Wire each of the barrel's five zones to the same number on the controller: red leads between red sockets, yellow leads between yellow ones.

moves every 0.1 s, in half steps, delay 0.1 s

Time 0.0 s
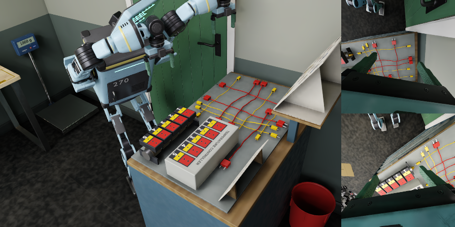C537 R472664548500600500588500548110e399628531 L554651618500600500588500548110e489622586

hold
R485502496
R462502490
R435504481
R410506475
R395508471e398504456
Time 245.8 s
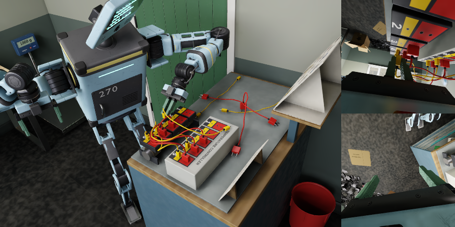C537 R366660455500600500585500552110e299640467 L472697505451563440577500437014e546654598

hold
hold
hold
hold
L500512500498502501500
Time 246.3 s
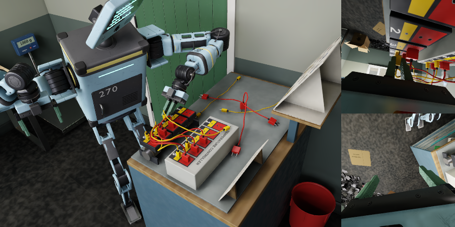C537 R366660455500600500585500552110e299640467 L472698505451563440577500437014e546654598

L501524502
L501524502e500504500
L500520500
L500512500
hold
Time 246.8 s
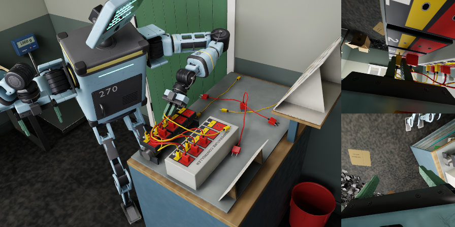C537 R366660455500600500585500552110e299640467 L472703505450562440577500436014e546655598

hold
L500502500
hold
L500508500
L500514500501500497500
L499518498
L496524495
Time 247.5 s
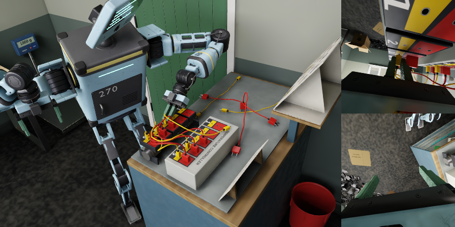C537 R366660455500600500585500552110e299640467 L472704505450562439577499436014e546656598

L495524493504500498500
L495528493
L495530493
hold
hold
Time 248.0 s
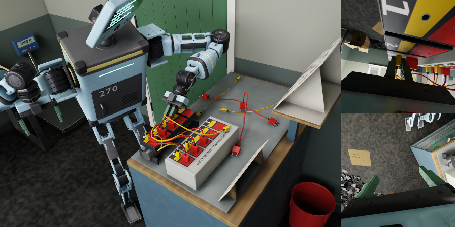C537 R366660455500600500585500553110e299640467 L472705505450561439577498436014e546657598

L498514496506500498500
L500500500504500498500
L500498500
hold
hold
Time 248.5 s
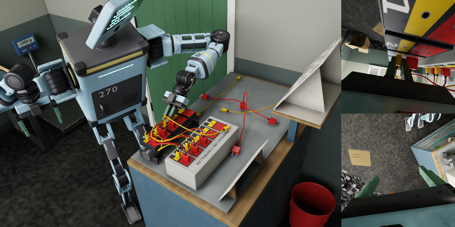C537 R366660455500600500585500552110e299640467 L472705505451563440577499436014e546657598

hold
hold
L500498500500500500510
L500498500500500500507
L501498502
hold
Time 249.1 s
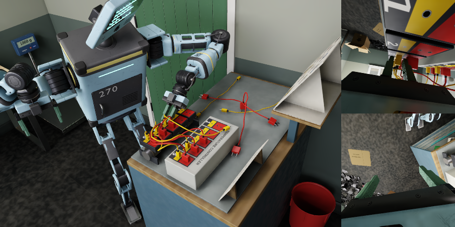C537 R366659455500600500585500552110e299640467 L472704505451563440577499436021e546657598

L508494508
L518480521
L526462530503500497500
L527448532509502492500
L523438529520504485500
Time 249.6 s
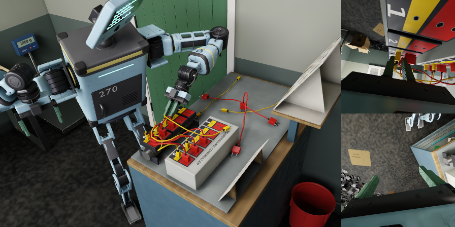C537 R366660455500600500585500552110e299640467 L476698510452565441577499436021e545652607

L523426523529504477500e500444480
L529428512533506471509
L539442501536506467500
L555464487540506466500
L574482470541506463500
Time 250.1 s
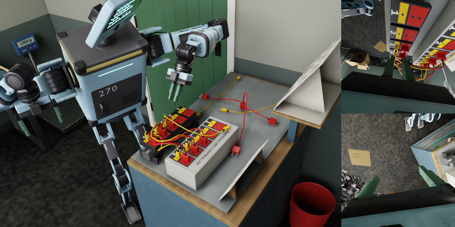C537 R366660455500600500585500552110e299640467 L485681514468588465573499432021e545638594

L588500456540508461500e487458403
L593512449539508459500e478464398
L595518448539506459500e472472399
L597520447536506458500e468478400
L596518446536506456500e463482403
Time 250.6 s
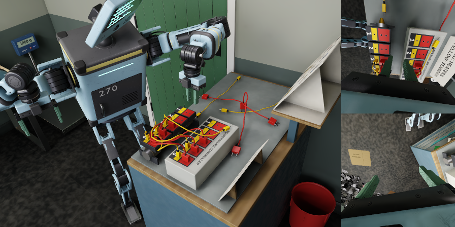C537 R366660455499600501585500552110e299640467 L509682502501600502568501427030e539629568

L595518446536506456500e456486403
L592522450533506460500e454496409
L584522453530506463500
L567526465523506468500
L544534477514504477500
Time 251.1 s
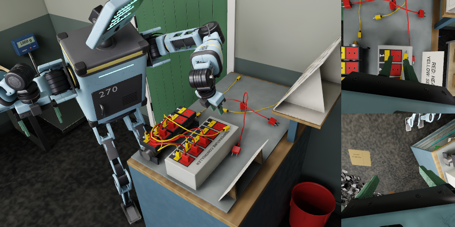C537 R366660455499600500585500552110e299640467 L533687489536588531563501423030e528629546

L524540485507502486500
L510538493
L502528499
L500514500
hold
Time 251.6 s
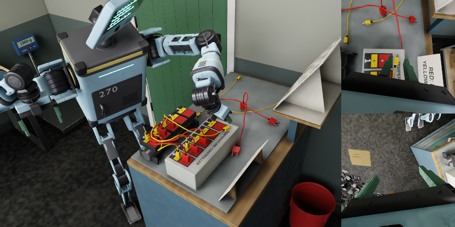C537 R366660455500600500585500552110e299640467 L538695487543583534562500422030e527634542

hold
hold
hold
L500516500503502497500
L500532500506502493500
L500538500506502493500
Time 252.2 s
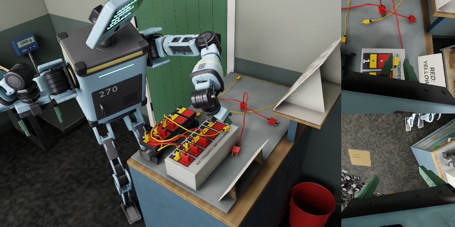C537 R366660455500600500585500552110e299640467 L538698487545582535562500421030e526635541

L500538500505502496500
L501532502e493510490
L500524500e495506493
L498510501499500498500
L498506501
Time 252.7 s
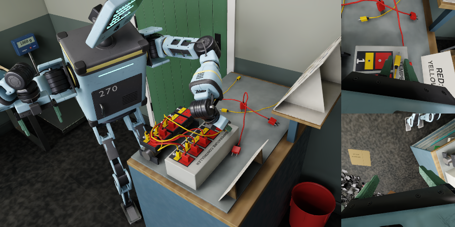C537 R366660455500600500585500552110e299640467 L537707487548580537561500421030e525639538

L502498499500500500500
L500500500
hold
L500500500500500500470
hold
hold
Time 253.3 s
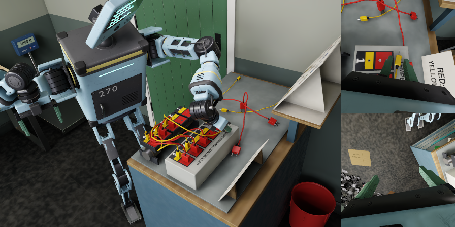C537 R366660455500600500585500552110e299640467 L538707487548579537561500421020e525639538

hold
hold
hold
L497478499497500503500
L495458498494498507500
L489448496486496517500
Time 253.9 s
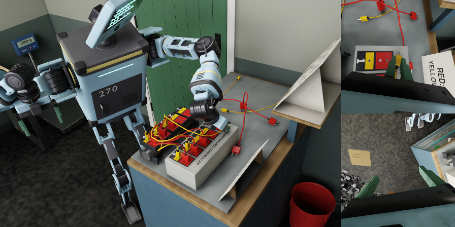C537 R366660455500600501585500552110e299640467 L537703486547581536561500421014e526637540

L483452496478494529500
L475456493472492536500
L468464492467492540500
L463470490464492542500e534494559
L460478487464492542500
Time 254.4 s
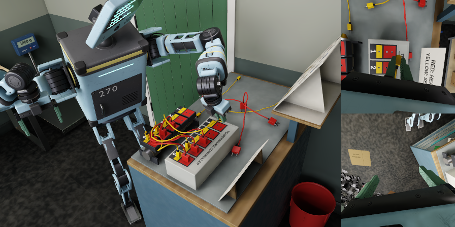C537 R366660455500600501585500552110e299640467 L531691485518597515566500425014e534633554

L454486485462492543500
L452494484461492541500
L450496485460492539500
L447500483460492539500
L447504483462492538500e521538554
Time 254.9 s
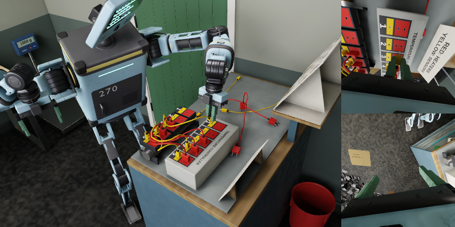C537 R366660455500600501585500552110e299640467 L519688481483597482572499430014e541639566

L450506485462492538500e517536556
L455510487464492533500e513542546
L462514488470494526500e509540537
L473528492479496518500
L485534496487498510500
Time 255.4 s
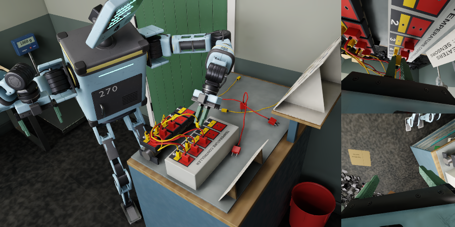C537 R366660455500600501585500552110e299640467 L506690477458576450577500436014e545650580

L493536499
L498532501
L500520500
hold
hold
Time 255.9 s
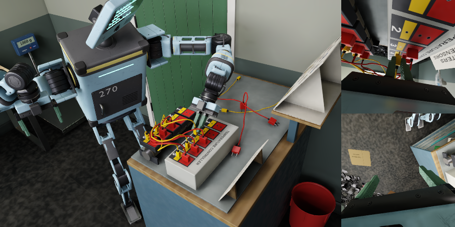C537 R366660455500600500585500552110e299640467 L504698476455571445577500437014e546655581

hold
hold
L500512500
L500524500
L500526500
L500520500
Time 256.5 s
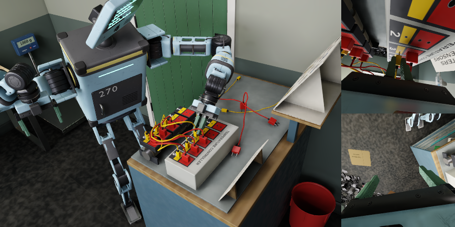C537 R366660455500600500585500552110e299640467 L504702476455571445577500437014e546657581

L500512500
hold
hold
hold
L500508500502500499500
L500514500
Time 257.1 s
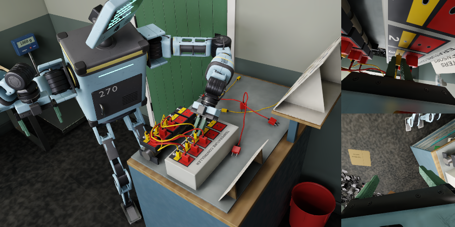C537 R366660455500600500585500552110e299640467 L504704476455571445577500437014e546657581

L499520498
L497526497504500498500
L496528495
L495528493e498502490
L495530493
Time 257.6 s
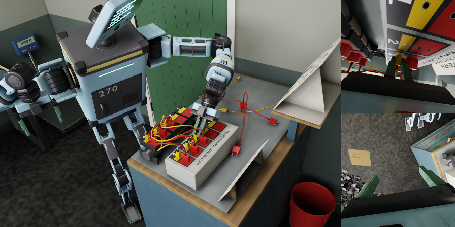C537 R366659455500600500585500553110e299640467 L504705476456571445577500437014e545658580

hold
hold
hold
L497514497
L500500500502502499500
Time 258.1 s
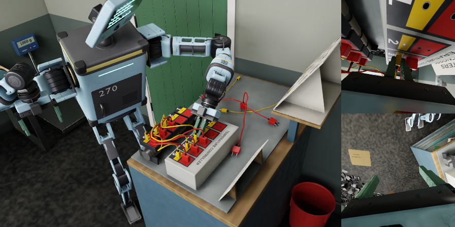C537 R366660455499600500585500552110e299640467 L504705476455571445578500437014e545658580

L500498500
hold
hold
hold
hold
L500498500498500501510
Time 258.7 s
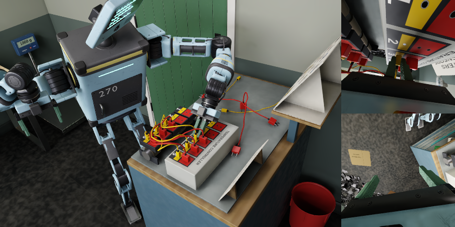C537 R366659455500600500585500552110e299640467 L504705476455572446577500436014e545657580

L500498500498500501507
hold
hold
L507492506
L515476520502498499500
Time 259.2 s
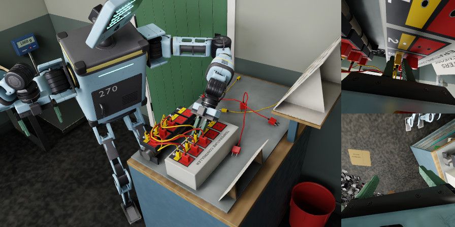C537 R366660455500600500585500552110e299640467 L504705476455571446577500436021e545658581

L523460527504496498500
L523450529507490495500
L523440527511482491500
L523428527520472487500e499444509
L520430533528466484527e498438505
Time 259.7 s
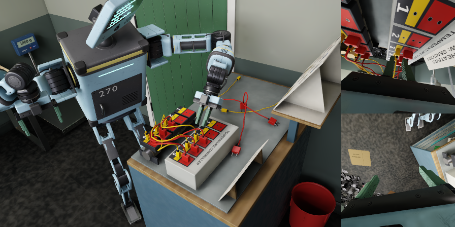C537 R366660455500600500585500552110e299640467 L511691484465577447583500445021e546648588

L518446542530462485500e495444504
L516470558533458486500e496460506
L514496579538456488500e497470514
L514516594540454492500
L513524601540454496500
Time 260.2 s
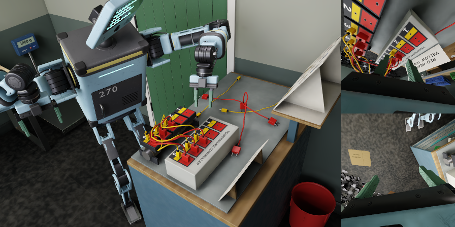C537 R366660455500600500585500552110e299640467 L515682500493594466598500481048e545637591

L510538605541454500500
L510538605542454502500
L510538605542454506500
L508538605541454510500
L509538607540454513500e498518546
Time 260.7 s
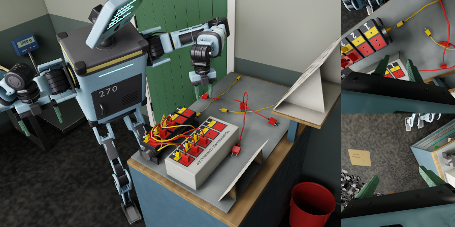C537 R366660455500600500585500552110e299640467 L518690526500600499598500521048e545639598

L509538607538456517500
L510536605535456520500
L510538605535454522500
L510538605533454525500
L509536603530456529500
